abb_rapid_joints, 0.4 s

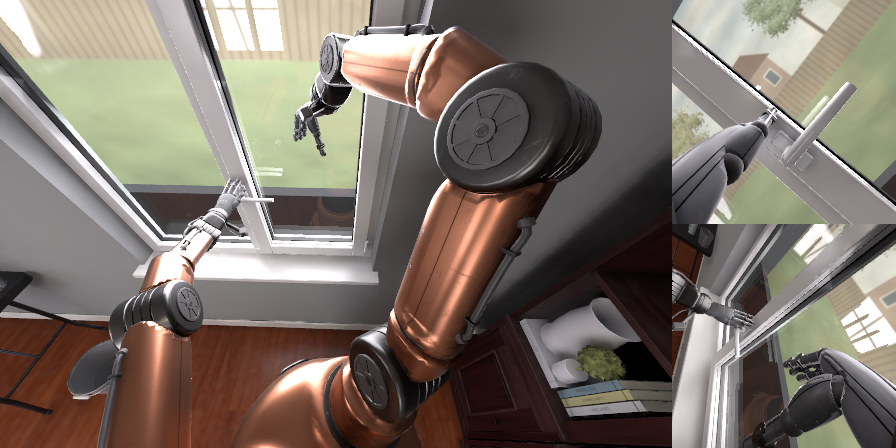R joints 13 2 -3 91 -8 46 -19, 461 -362 1542, 0 0 -100, 100 0 0, 81, tips 13 -10 103, 18 89 104, 3 90 105, -11 90 102. L joints -21 88 -8 40 -60 -24 41, 710 -210 1263, 46 -46 -76, -53 54 -65, 22, tips 46 -87 62, 22 -118 85, 9 -125 89, -15 -122 82. Torso joints 450. Camera 31 -48 1838, 49 -46 -74, -68 -73 0
T_ROB_R: MoveAbsJ [13.3,1.6,-2.6,91.4,-7.8,46.3,-19.4], vmax, fine, tool0;
T_ROB_R: g_MoveTo 80.6;
T_ROB_R: Set_thumb [12.5,-10.3,103.3];
T_ROB_R: Set_index [17.8,89.0,104.3];
T_ROB_R: Set_middle [3.3,89.6,105.3];
T_ROB_R: Set_ring [-10.6,89.9,102.2];
T_ROB_L: MoveAbsJ [-21.5,88.1,-8.3,39.8,-59.6,-23.7,40.6], vmax, fine, tool0;
T_ROB_L: g_MoveTo 22.0;
T_ROB_L: Set_thumb [46.5,-86.9,62.4];
T_ROB_L: Set_index [22.0,-118.0,84.7];
T_ROB_L: Set_middle [9.0,-125.1,89.3];
T_ROB_L: Set_ring [-15.3,-122.1,81.8];
Set_torso [450.2];

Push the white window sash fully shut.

T_ROB_R: MoveAbsJ [13.8,3.1,-3.0,89.7,-6.8,46.5,-20.4], vmax, fine, tool0;
T_ROB_L: MoveAbsJ [-22.3,90.6,-9.6,33.9,-70.3,-20.5,54.0], vmax, fine, tool0;
T_ROB_L: g_MoveTo 24.0;
T_ROB_L: Set_thumb [45.8,-87.7,63.0];
T_ROB_L: Set_index [22.0,-119.9,82.3];
T_ROB_L: Set_middle [-0.3,-130.2,83.6];
T_ROB_L: Set_ring [-15.4,-122.1,81.9];
